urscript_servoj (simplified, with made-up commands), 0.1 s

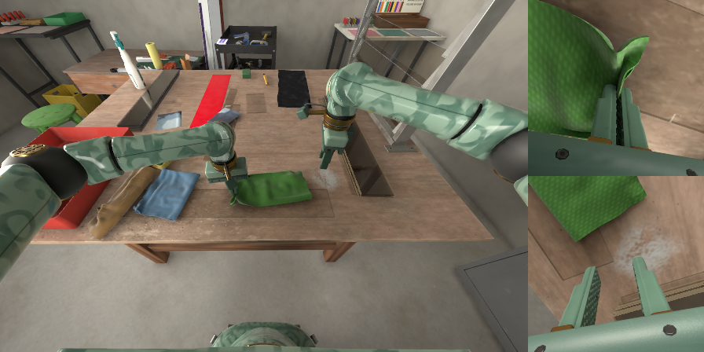R joints 97 34 -85 88 123 -113 11, 558 -174 122, -1 0 -100, 99 -17 -1, 34. L joints 87 27 -91 91 107 -95 -80, 524 99 19, 1 -6 -100, -11 99 -6, 3. Torso joints 246. Base. Head 0 50. Camera 183 0 496, 64 0 -77, 0 -100 0
right: servoj([1.6887, 0.5871, -1.4840, 1.5382, 2.1501, -1.9707, 0.1894])
right: rq_move(176)
left: servoj([1.5222, 0.4677, -1.5875, 1.5818, 1.8605, -1.6628, -1.4011])
left: rq_move(248)
set_torso([0.246])
set_base([0.000, 0.000, 0.0000])
set_head([0.0022, 0.8728])

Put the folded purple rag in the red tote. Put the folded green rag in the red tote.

left: servoj([1.5278, 0.4691, -1.5874, 1.5866, 1.8681, -1.6678, -1.3963])
left: rq_move(254)
